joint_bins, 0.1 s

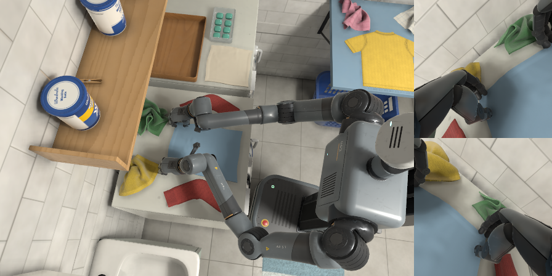R joints 37 12 -22 67 12 -60 21, 732 -141 870, 1 0 -100, 99 12 1, 27, tips 17 25 123, 25 68 124, 6 70 124, -14 67 121. L joints 43 21 -51 74 12 -67 63, 701 65 871, 1 0 -100, -99 -12 -1, 30, tips 16 -24 124, 26 -70 125, 6 -70 125, -15 -71 121. Torso joints 709. Base. Camera 469 305 2095, 10 -32 -94, -96 -28 0

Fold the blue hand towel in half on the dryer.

128 128 128 128 128 128 128 30 128 128 129 128 128 128 128 127 129 128 128 128 128 128 128 128 128 128 128 84 128 128 128 128 128 128 128 128 128 128 128 128 128 128 128 128
